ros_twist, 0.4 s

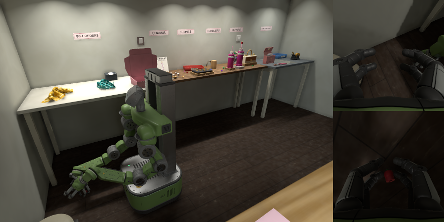R 542 -215 40, 1 0 -100, 61 -79 1, 19, tips 19 -17 147, 18 18 146, -18 19 147, -18 -19 147. L 590 19 339, 66 -38 -64, -50 -87 0, 54, tips 18 35 135, 18 -34 135, -18 -35 134, -18 35 134. Base. Camera 389 1113 1319, -41 -81 -42, -89 46 -3

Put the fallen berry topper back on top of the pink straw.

right_twist: {linear: {x: -0.005, y: -0.089, z: 0.037}, angular: {x: 0.04, y: -0.10, z: -1.37}}
right_gripper: {position: 0.020}
right_thumb: {thumb_x: 0.000, thumb_y: 0.000, thumb_z: 0.000}
right_index: {index_x: 0.000, index_y: 0.000, index_z: 0.000}
right_middle: {middle_x: 0.000, middle_y: -0.002, middle_z: -0.003}
right_ring: {ring_x: 0.000, ring_y: 0.000, ring_z: 0.000}
left_twist: {linear: {x: 0.000, y: 0.000, z: 0.000}, angular: {x: 0.00, y: 0.00, z: 0.00}}
left_gripper: {position: 0.054}
left_thumb: {thumb_x: 0.000, thumb_y: 0.000, thumb_z: 0.000}
left_index: {index_x: 0.000, index_y: 0.000, index_z: 0.000}
left_middle: {middle_x: 0.000, middle_y: 0.000, middle_z: 0.000}
left_ring: {ring_x: 0.000, ring_y: 0.000, ring_z: 0.000}
cmd_vel: {linear: {x: 0.000, y: 0.000}, angular: {z: 0.000}}
